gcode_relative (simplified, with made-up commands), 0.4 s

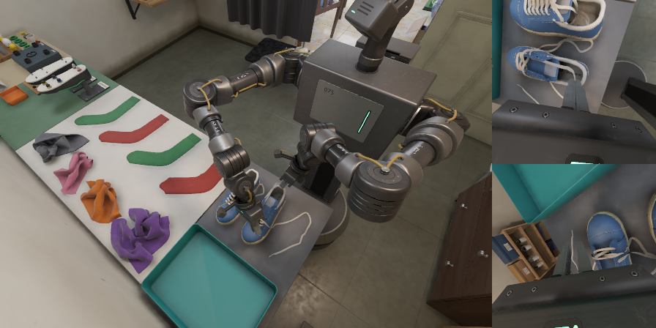R 569 -20 133, 15 44 -89, -18 -87 -46, 14. L 366 -49 141, 22 -24 -95, -97 -7 -21, 0. Base. Camera 767 148 920, -41 -39 -83, -65 76 -4

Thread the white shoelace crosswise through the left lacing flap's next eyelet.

T1 G91 G1 X-10.6 Y61.8 Z-32.7 A-4.6 B2.4 C-4.1 S13.5
T2 G91 G1 X-4.3 Y-0.1 Z-0.4 A-0.1 B-2.1 C0.0 S0.2
